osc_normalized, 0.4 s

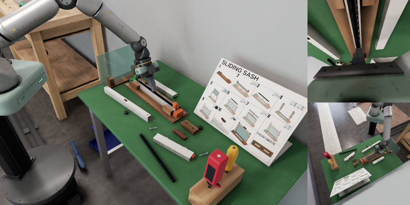R 670 217 65, 38 -32 -87, 65 76 0, 0. Base. Camera 834 -702 742, -14 76 -63, 98 18 0

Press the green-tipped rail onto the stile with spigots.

[0.045, 0.155, 0.113, 0.160, 0.203, 0.020, 0.27, 0.000, 0.000, 0.000]
